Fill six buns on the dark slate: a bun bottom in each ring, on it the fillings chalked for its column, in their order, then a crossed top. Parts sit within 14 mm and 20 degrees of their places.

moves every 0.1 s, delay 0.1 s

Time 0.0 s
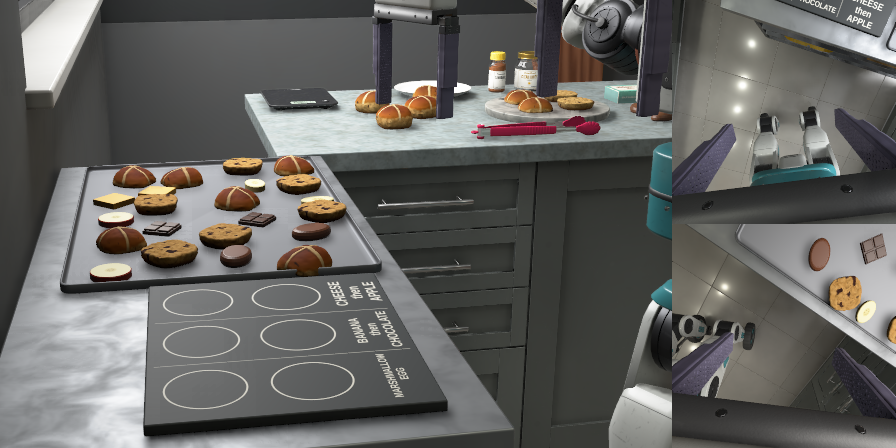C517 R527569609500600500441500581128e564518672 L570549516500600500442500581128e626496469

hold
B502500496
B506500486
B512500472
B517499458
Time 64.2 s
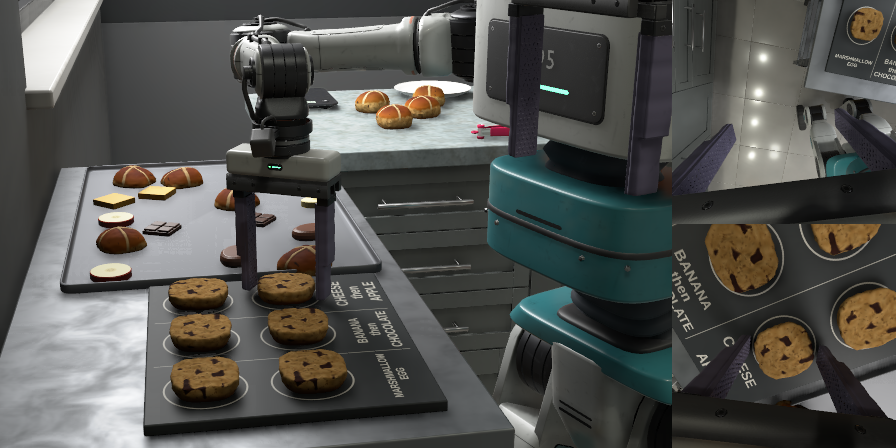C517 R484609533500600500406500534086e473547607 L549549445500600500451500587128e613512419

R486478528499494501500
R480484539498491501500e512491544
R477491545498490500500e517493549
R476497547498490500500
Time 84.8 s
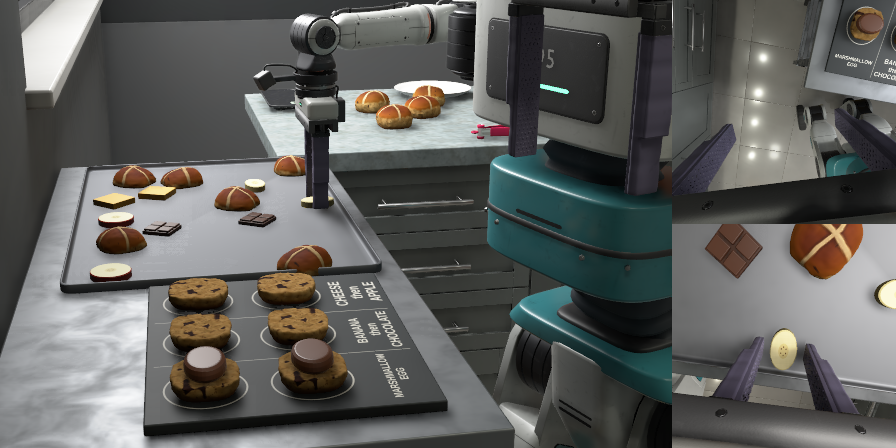C517 R491613638500600500479500598051e558544673 L549549445500600500451500587128e613512418

hold
hold
R500500500500500500480
hold
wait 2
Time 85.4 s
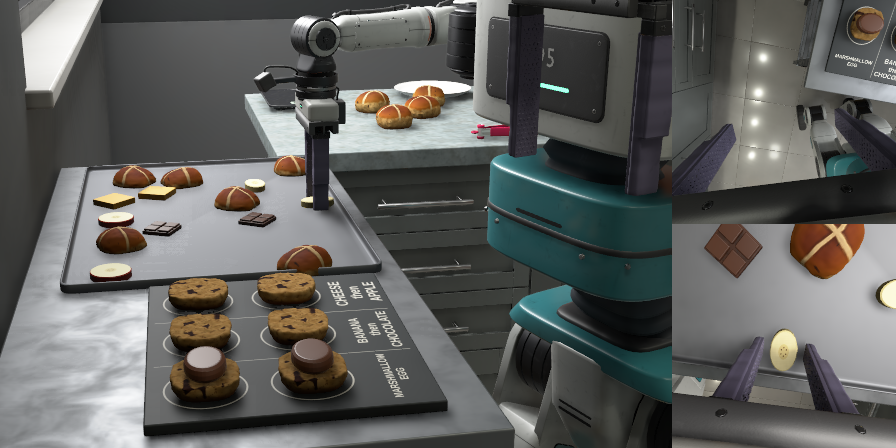C517 R491613638500600500479500598048e558544672 L549549445500600500451500587128e613512418

hold
hold
R500499500
R500492499
R498484496500499500500
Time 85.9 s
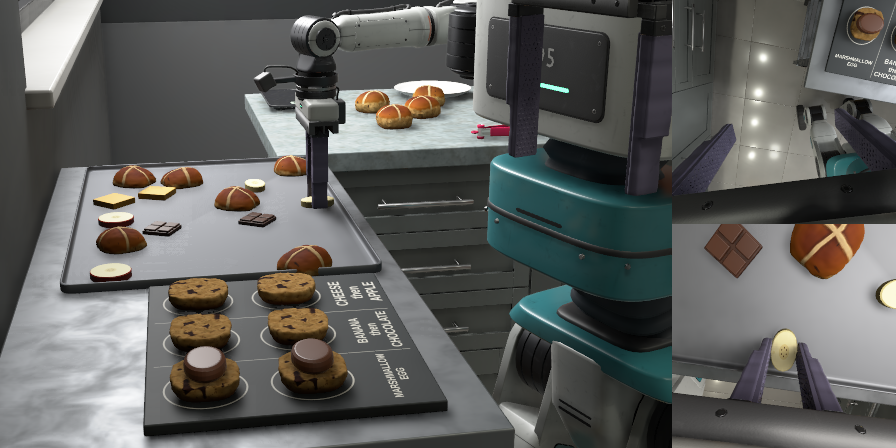C517 R491613638500600500479500598032e558544672 L549549445500600500451500587128e613512418

R493477485500495500500
R488475475500492500500
R487482474500492500500
R490491480500493500500
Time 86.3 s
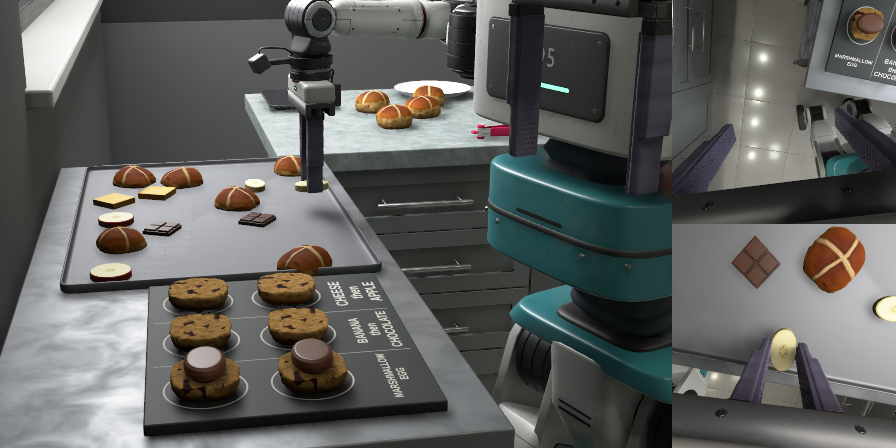C517 R489604632500600500473500596032e551543673 L549549445500600500451500587128e613512418

R495496489
hold
R500500500
hold
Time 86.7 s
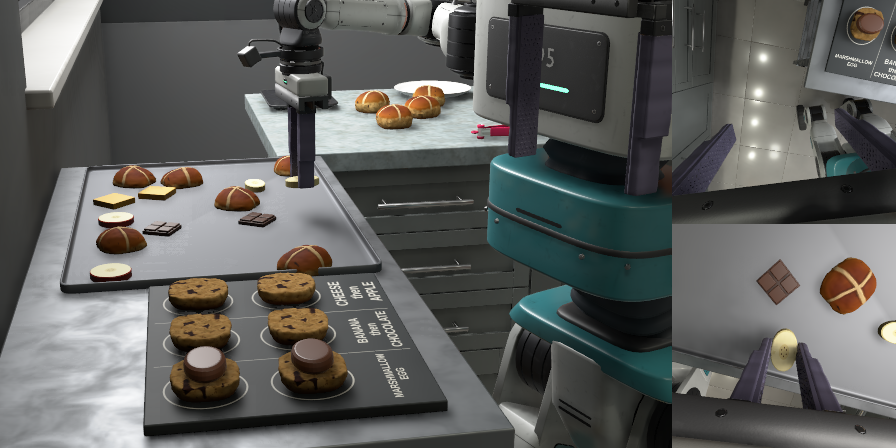C517 R486601626500600500467500595032e544542673 L549549445500600500451500587128e613512418

hold
hold
R495498489500496500500
R489497476500491500500e470501496
R484497462500487500500e455501492
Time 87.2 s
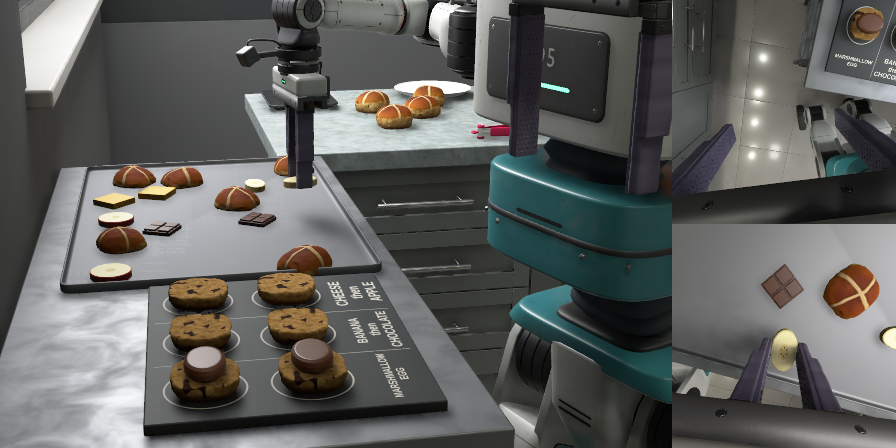C517 R484601622500600500461500592032e538542672 L550549445500600500451500587128e613512418

R481497454500485500500
R480497449500484500500
R481499448499483500500
R483499448499483500500
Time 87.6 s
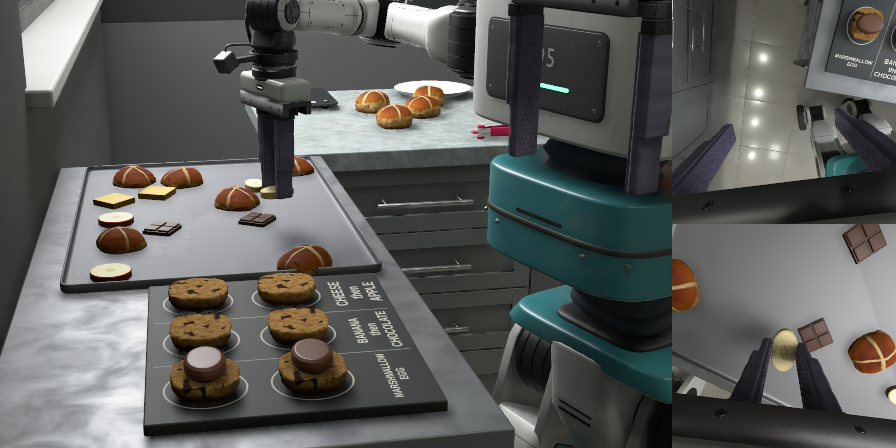C517 R475600600500600500440500580032e514541664 L549549445500600500451500587128e613512418

R485499448499483500500
R486499448500483501500
R486499447500483501500
R487499447499483500500e462497457
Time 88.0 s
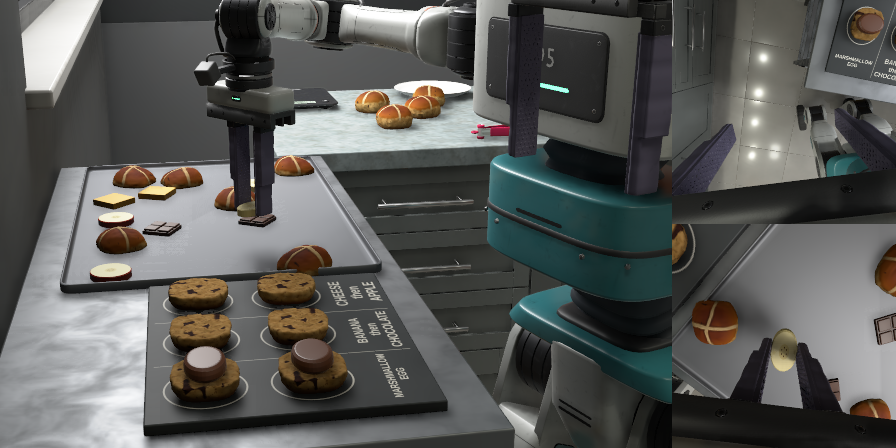C517 R469599578500600501422500563032e492541648 L549549445500600500451500587128e613512418

R489499447499483500500e467496457
R491499446499483501500e471496455
R492499446499483501500
R493498446499483500500
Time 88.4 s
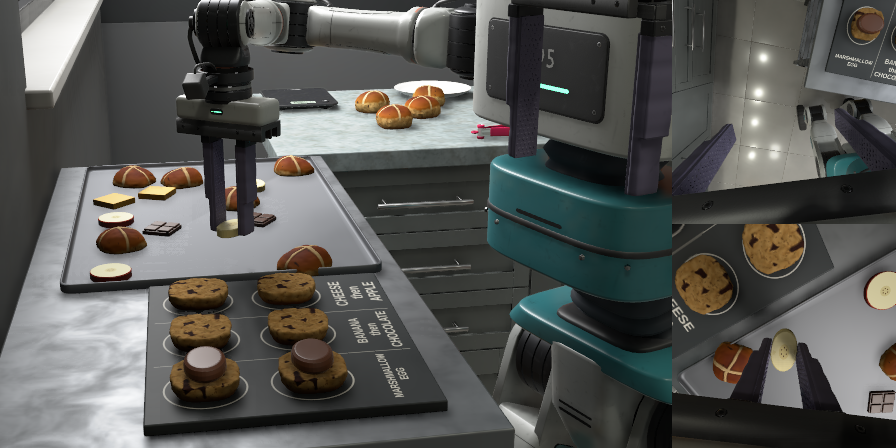C517 R465599554500600500409500540032e479539627 L549549445500600500451500587128e613513419

R494498446499483500500
R495499446500483501500
R496500446500483501500
R498500446499483501500
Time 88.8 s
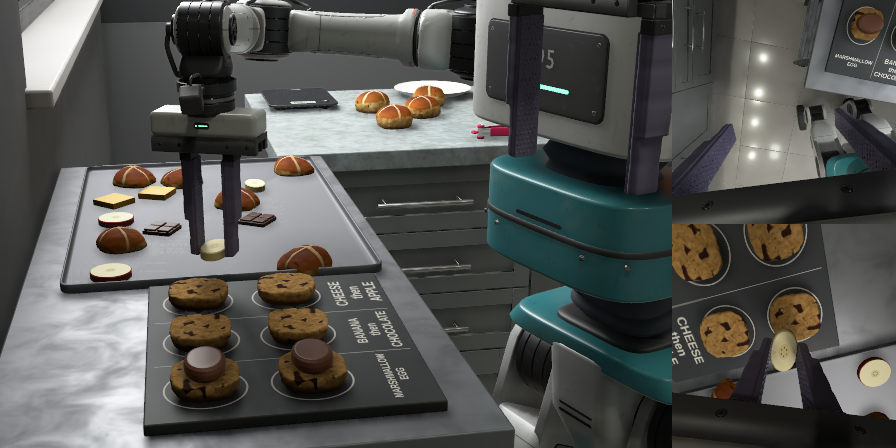C517 R463598534500600501402500519032e473539610 L549549445500600500451500587128e613512419

R499501446499483501500e499495450
R500503446499483500500
R501506448499484500500
R502512460499488501500
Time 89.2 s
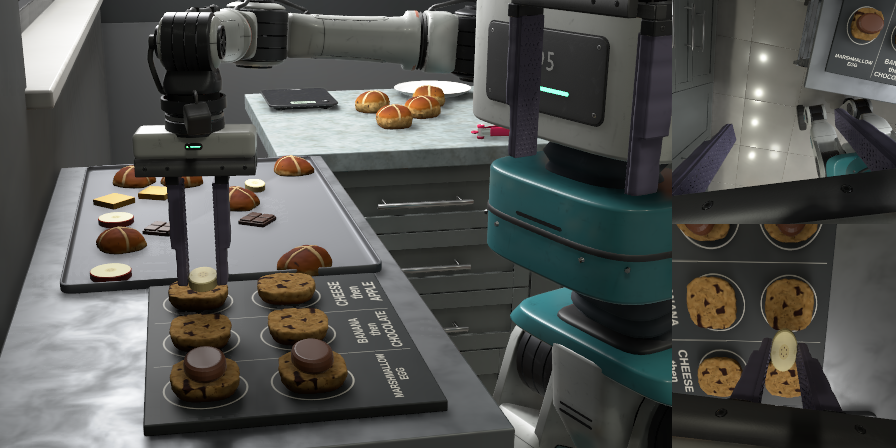C517 R463599510501600500400501493032e473538587 L549549445500600500451500587128e613513419

R501516474499492501500
R500514488
R499510496
R499505500
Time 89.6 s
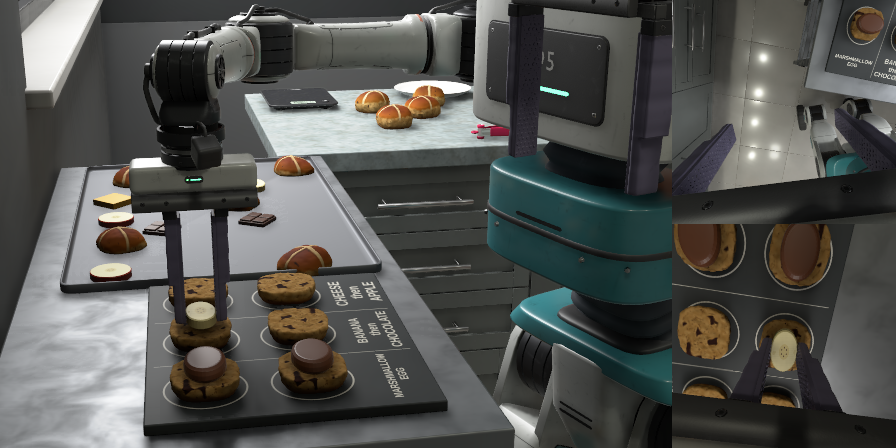C517 R463605500500600500401500483032e475541574 L549549445500600500451500587128e613513419

hold
hold
hold
R500500500500500500531
hold
